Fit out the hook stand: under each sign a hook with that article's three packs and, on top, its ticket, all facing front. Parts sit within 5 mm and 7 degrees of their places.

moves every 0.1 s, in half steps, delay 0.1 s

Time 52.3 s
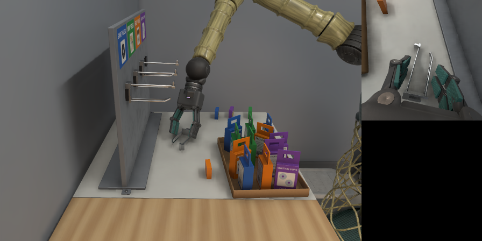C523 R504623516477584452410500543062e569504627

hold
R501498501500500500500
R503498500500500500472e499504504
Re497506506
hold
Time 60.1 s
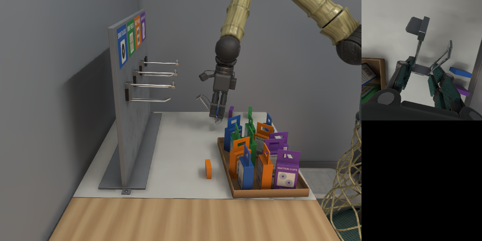C523 R535611540483598506533500595045e587472612

R484500496515566528500e524458356
R479498497522570526500e514482355
R474500498528576526500e508500344
R472500496531578523500e501520346
R470498494532574518500e490540360
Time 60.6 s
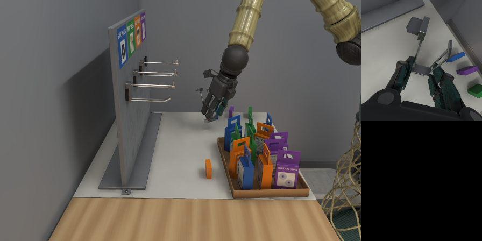C523 R530611540475588541585499553045e590469572

R469498498533570511500e478556385
R470506500529562507500e471566408
R479522497521546503500e467564432
R489532498514528502500e471556454
R494532500507512501500e481538474
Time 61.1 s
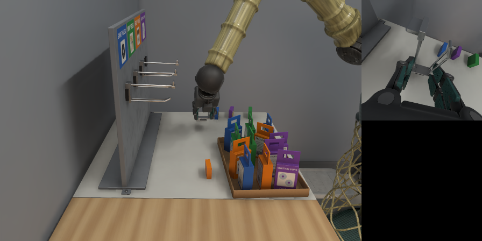C523 R522614539500572569600500500045e582484549

R499526501e488522489
R501512501
hold
hold
hold
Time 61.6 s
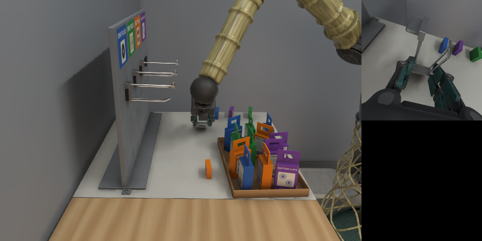C523 R522619539502571571600500497045e581487548

hold
hold
R500504500
R500508500501500501500
R501512499
R501510499501500501500
